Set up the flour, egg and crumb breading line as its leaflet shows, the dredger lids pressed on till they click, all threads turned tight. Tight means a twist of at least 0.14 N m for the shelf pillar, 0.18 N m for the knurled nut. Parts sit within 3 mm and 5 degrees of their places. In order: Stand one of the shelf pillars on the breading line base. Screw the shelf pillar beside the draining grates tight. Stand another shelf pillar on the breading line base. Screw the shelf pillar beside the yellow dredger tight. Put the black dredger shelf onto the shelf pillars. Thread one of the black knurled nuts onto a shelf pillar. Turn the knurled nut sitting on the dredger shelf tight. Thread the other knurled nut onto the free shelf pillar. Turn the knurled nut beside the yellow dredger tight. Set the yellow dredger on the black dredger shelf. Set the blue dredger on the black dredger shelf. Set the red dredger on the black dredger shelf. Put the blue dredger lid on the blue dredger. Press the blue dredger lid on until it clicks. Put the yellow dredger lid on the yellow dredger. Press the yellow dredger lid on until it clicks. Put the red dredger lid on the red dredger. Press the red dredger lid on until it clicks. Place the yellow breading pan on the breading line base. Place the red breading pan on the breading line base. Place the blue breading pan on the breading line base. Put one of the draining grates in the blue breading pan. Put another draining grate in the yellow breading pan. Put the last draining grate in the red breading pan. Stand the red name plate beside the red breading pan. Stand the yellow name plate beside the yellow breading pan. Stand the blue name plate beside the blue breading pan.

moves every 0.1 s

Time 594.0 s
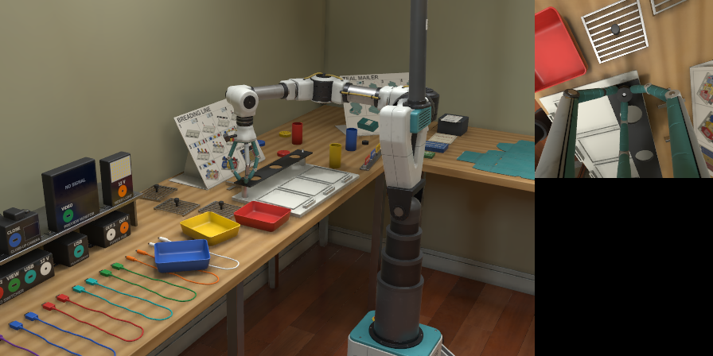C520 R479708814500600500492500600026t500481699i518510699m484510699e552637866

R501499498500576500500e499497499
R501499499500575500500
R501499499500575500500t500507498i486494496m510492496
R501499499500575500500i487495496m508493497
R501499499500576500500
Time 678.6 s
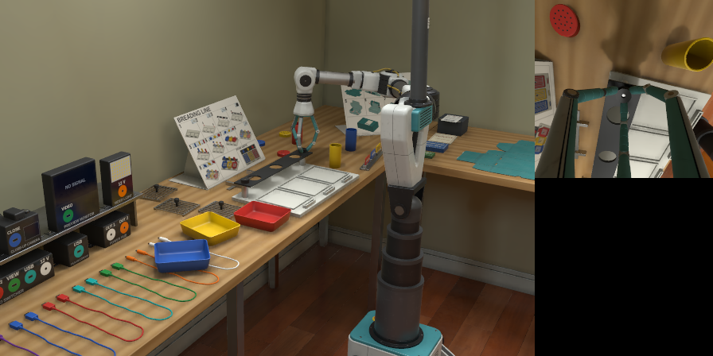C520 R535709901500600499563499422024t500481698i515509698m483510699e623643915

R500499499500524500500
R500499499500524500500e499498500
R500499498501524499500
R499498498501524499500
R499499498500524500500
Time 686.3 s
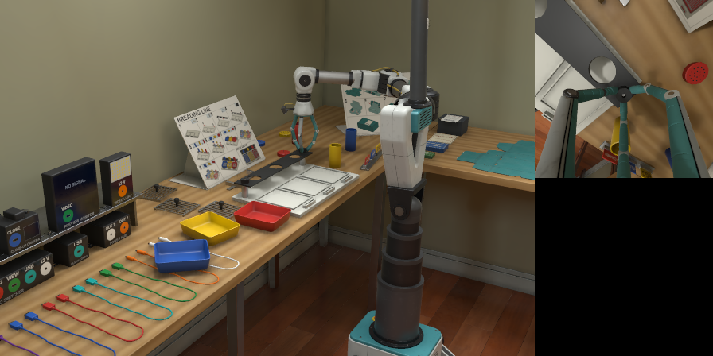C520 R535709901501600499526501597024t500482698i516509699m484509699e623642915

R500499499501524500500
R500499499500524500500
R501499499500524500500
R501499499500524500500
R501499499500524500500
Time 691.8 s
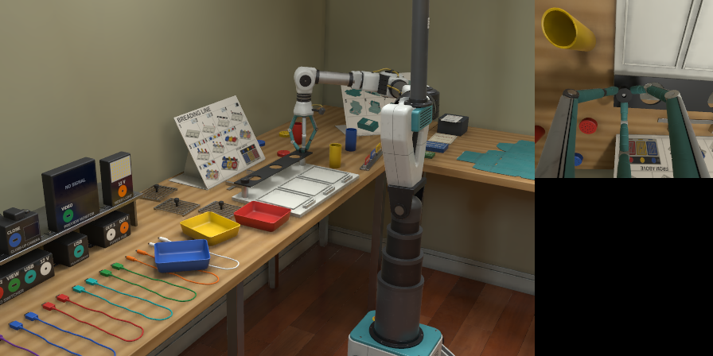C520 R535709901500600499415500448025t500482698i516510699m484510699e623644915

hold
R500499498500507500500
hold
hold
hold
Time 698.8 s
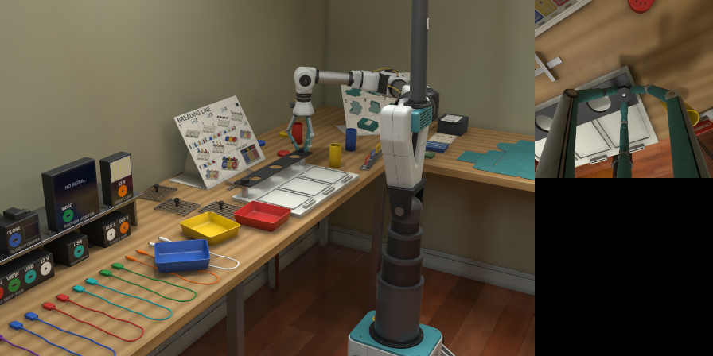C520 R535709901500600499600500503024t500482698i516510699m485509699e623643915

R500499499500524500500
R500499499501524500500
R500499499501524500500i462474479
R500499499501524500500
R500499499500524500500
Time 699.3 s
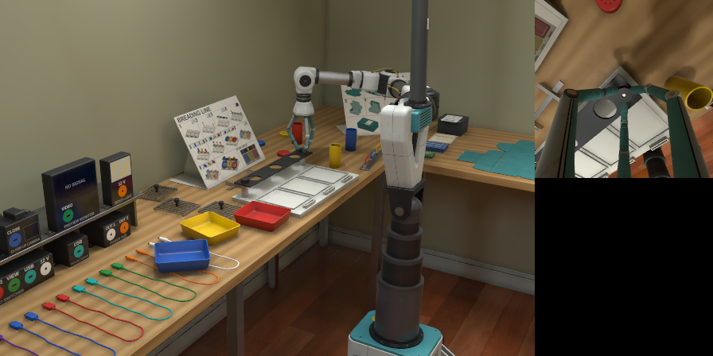C520 R535709901500600500595500468024t500482698i516510699m485510699e623643915

R500498499500524500500
R500498499500525500500e501498500
R500499499500525500500
R500499499500524500500
R501499499500524500500
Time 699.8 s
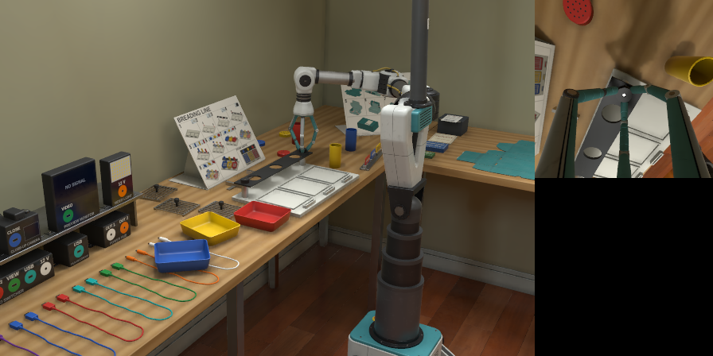C520 R535709901500600499578500437024t500482698i517510699m485510699e623643915

R500499499500524500500
R500499499500524500500
R500499499500524500500
R500498499501524500500
R501498498501524500500
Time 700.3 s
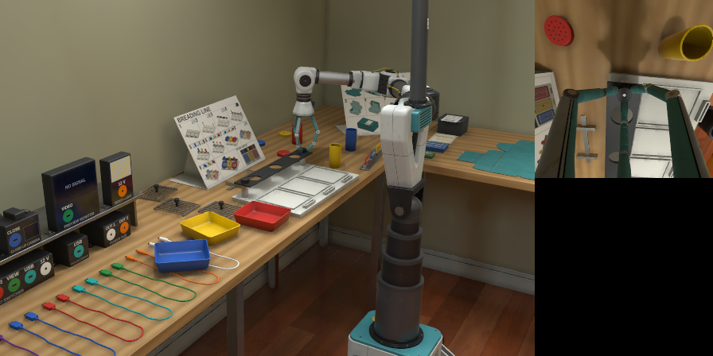C520 R535709901500600499554499416024t500482698i517510699m485510699e623643915

R501498498500524500500
R500499499500524500500
R500499499500524500500
R500499499500524499500t500528490m537477480
R500499499500525499500
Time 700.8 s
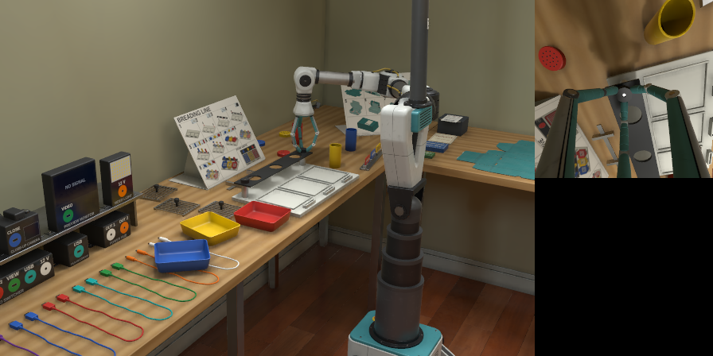C520 R535709901500600499518499402024t500482698i517510699m485509698e623644915

R500499499500525500500
R501499498500524500500e501498500
R501498498501524500500
R501498498500524500500
R500499499500524500500
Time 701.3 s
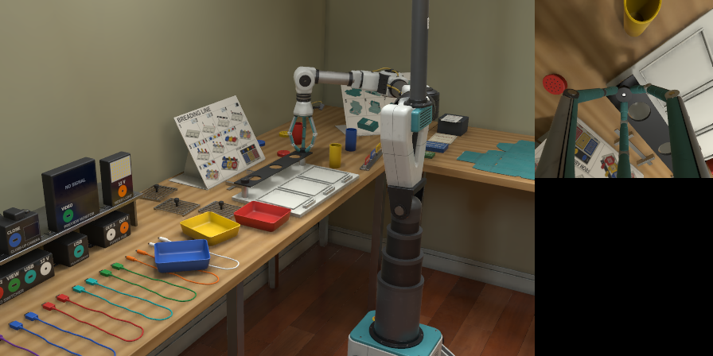C520 R535709901500600500483500402024t500481698i517510699m485509698e623643915

R500499499500524500500
R500499499500524500500
R501498498501524500500
R501498498500524500500
R501498498500524500500
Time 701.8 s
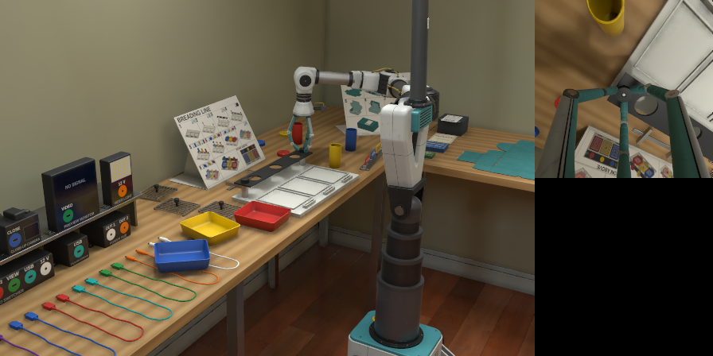C520 R535709901500600500450500414024t500481698i517510699m485509698e623643915

R500499499500524500500
R500499499500524500500
R500499499500524500500
R500499498500525500500
R501498498500525500500
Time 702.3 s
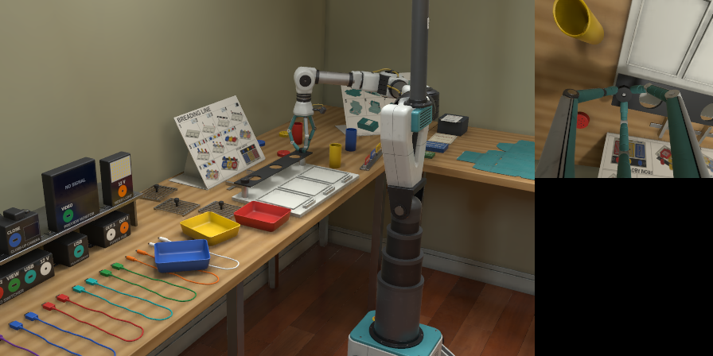C520 R535709901500600499423500437024t500481698i517509699m485509698e623644915

R501498498500524499500
R501499499500524499500e500498500
R500499499500521500500
R500499499501514500500t501528489m536477480
hold
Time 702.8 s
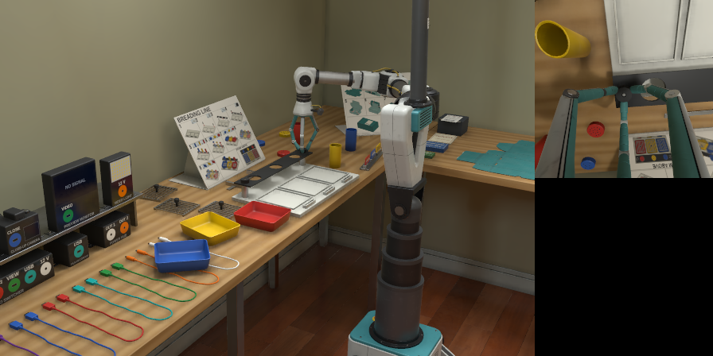C520 R535709901500600500408500462024t500481698i517509699m485509698e623643915

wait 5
R501499499
hold
hold
Rt500518494i476484489m522486490
Rt500503499i496497499m504497499
Rt500499500i501500500m499500500
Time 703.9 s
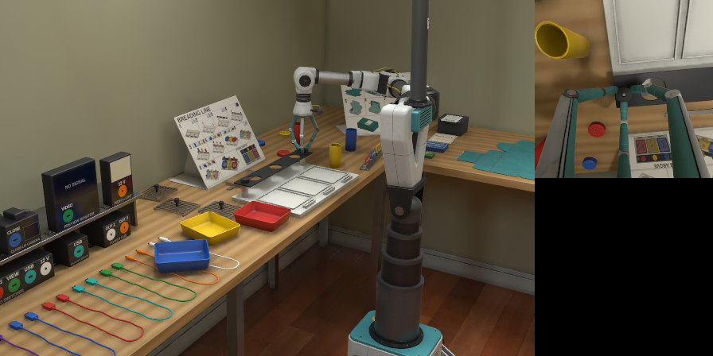C520 R535709901500600500407500462027t500480698i518510699m484509699e623643915

Rt500499500i501501500m499500500
Rt500498500i501501500m499501500
Rt500498500i501501500m499501500
Rt500497500i502501500m497501500
Rt500499500m498501500
Rt500499500i502501500m497502500
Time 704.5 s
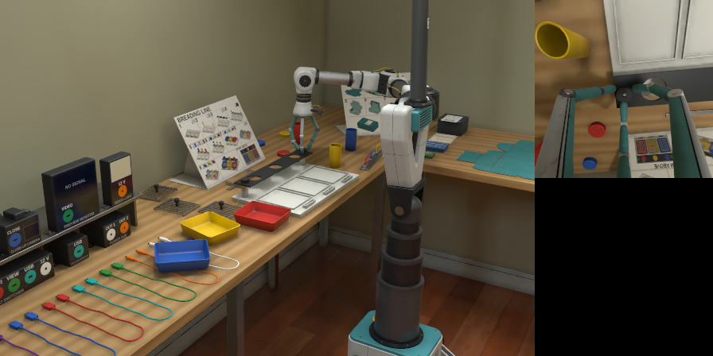C520 R535709902501600500407500462034t500476698i521512699m481511699e623643915

Rt500498500i502501500m497502500
R500499498500491500500t500498501
R500498498500469500500t500498501m498501500
R500498498500446500500m499501501
R500498498500431501500
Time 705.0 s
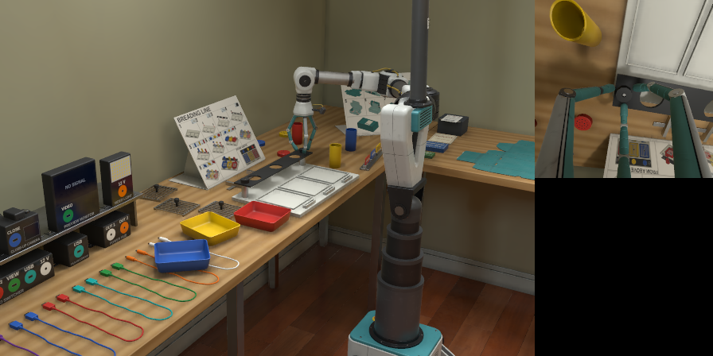C520 R535709902501600500421500438040t500474699i523513699m477513699e622643915

R500498499500426501500
R501498499500424500500e501498500
R501498499500424500500
R500499498500424500500
R500499498500424500500
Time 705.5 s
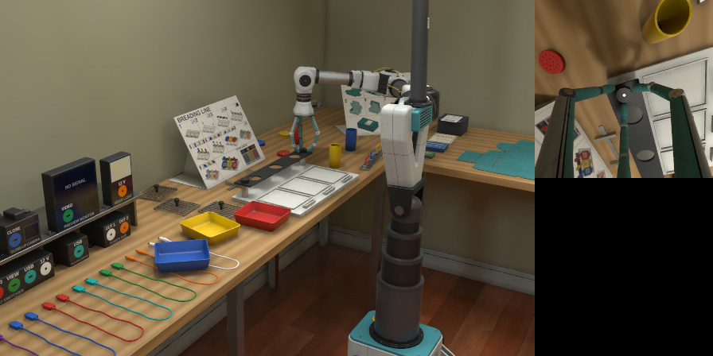C520 R535709901500600500528499404040t500474699i523513699m477514700e623643915

R500499498500424500500
R500498499500424500500
R500499499500424501500e503497501
R501499499500424501500
R501499499500424501500
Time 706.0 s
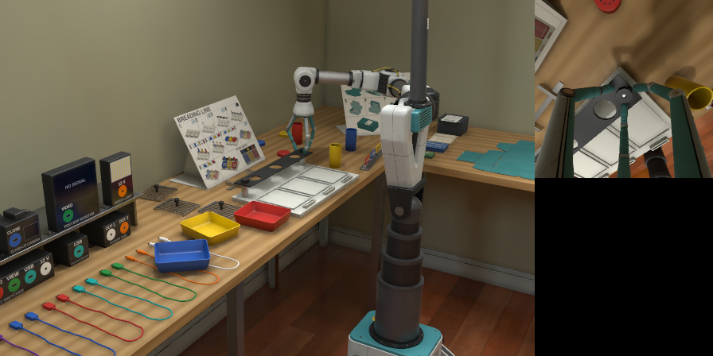C520 R535709902500600500598500482040t500474699i523513699m477514700e623642915

R501498498500423500500
R500498498500423500500
R500499498500424500500
R500499499500424500500
R500499499500424500500t500504500i497498500m504497500
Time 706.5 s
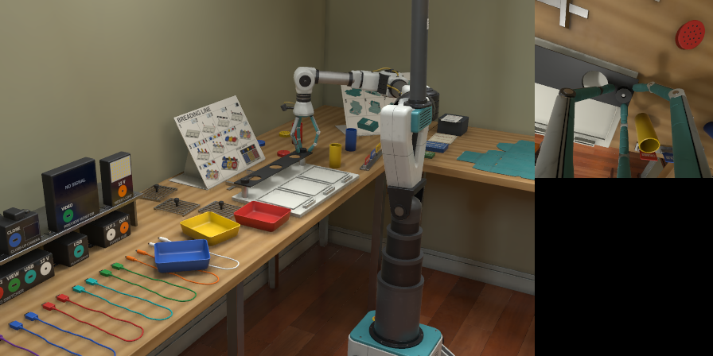C520 R535709902500600500561500579040t500474699i523513699m477514700e623643915

R500498499500424500500i496498500e502498500
R500498498500433500500t500504500m505497500
R501498498500455500500t500504500i496498500m505497500
Rt500504500i496498500
Rt500499500m500499499
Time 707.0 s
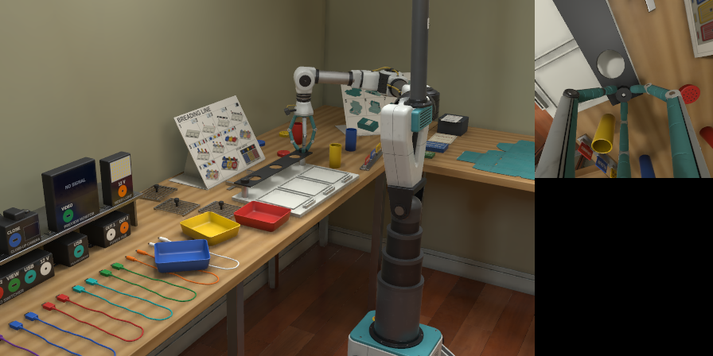C520 R535709901501600500493500600029t500479700i518510699m483511700e623642915

Rt500509497i489494496m513492495
Rt500520493i476486490m527484489
Rt500523492i475485489m529484488
R500499499500507500500
R500499499500514500500t500521493i475486489m526482488
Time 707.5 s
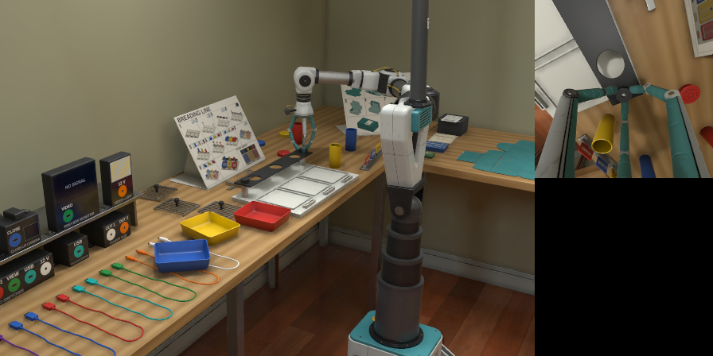C520 R535709901501600500494500600025t500481698i516509699m485511699e623642915

R500499499500521500500
R500498498500523500500
R501498498500524500500
R501499498500524500500
R501499499500525500500
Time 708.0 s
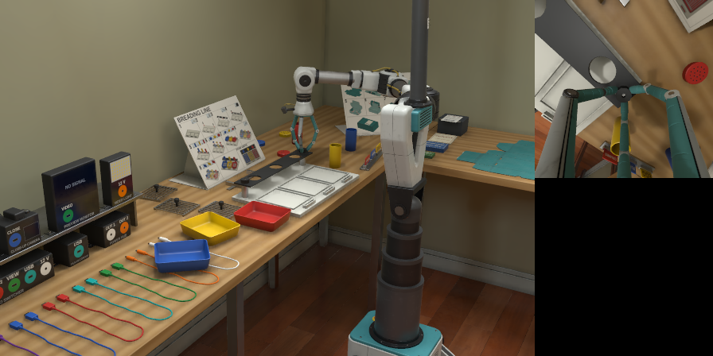C520 R535709901501600499529500596025t500481698i516509698m485510699e623643915

R501499499500525500500
R500498499500524500500
R500499498500524500500i474487489m526481488
R500499498501524500500
R501499498501524500500
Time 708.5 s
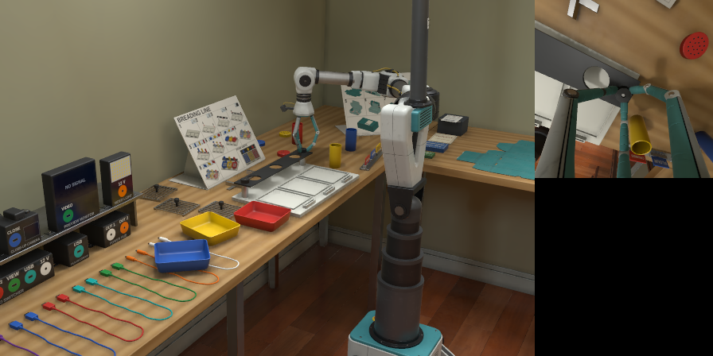C520 R535709902500600500561500579025t500481698i516509698m484510699e623643915

R501498498501524500500
R501498499500524500500
R500499499500524500500e500498500
R500499499500524500500
R500499498500524500500
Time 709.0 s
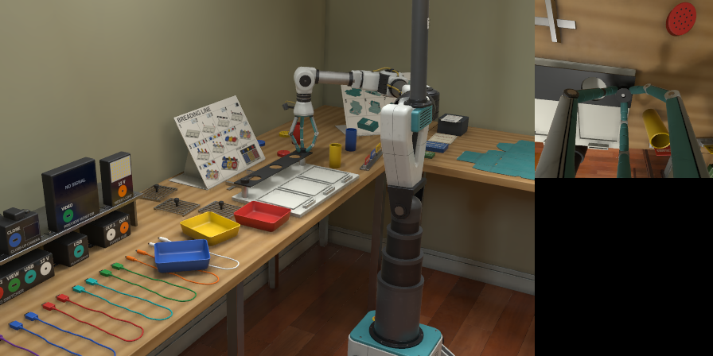C520 R535709902500600500585500553025t500481698i515509698m484510699e623643915

R501498498500524500500
R501499498500524500500
R501499499500525500500
R500499499500525500500i475486489m526480487
R500498499500524500500
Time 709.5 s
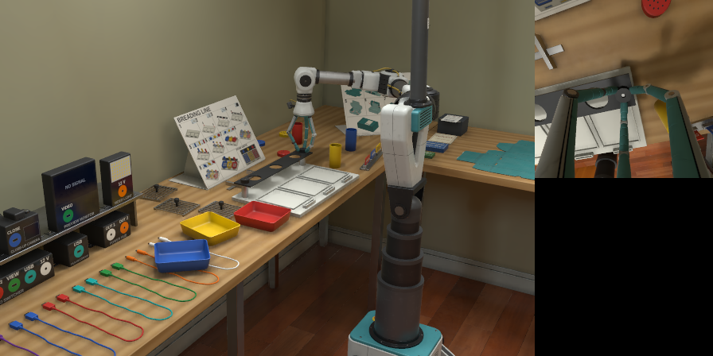C520 R535709901500600499597500524025t500480698i515509698m484510699e623643915

R500498498501524500500
R500499498501524500500
R501499498500524500500
R501499498500524500500
R501498499500524500500i475485489m527480487
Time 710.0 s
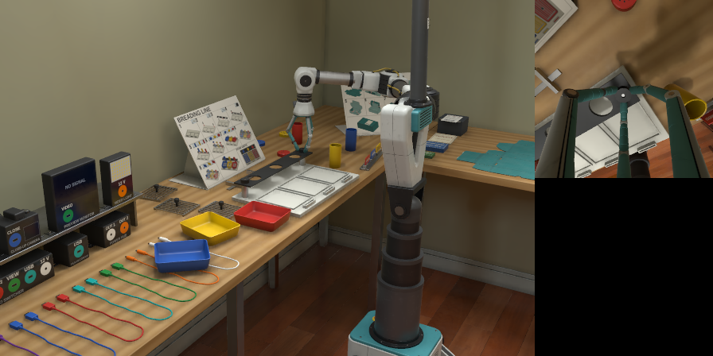C520 R536709901500600499599500485025t500480698i515509698m484509699e623643915

R500498498500524500500
R500499498500524500500
R500499498500524500500e500498500
R500499499500524499500
R500498499500524500500
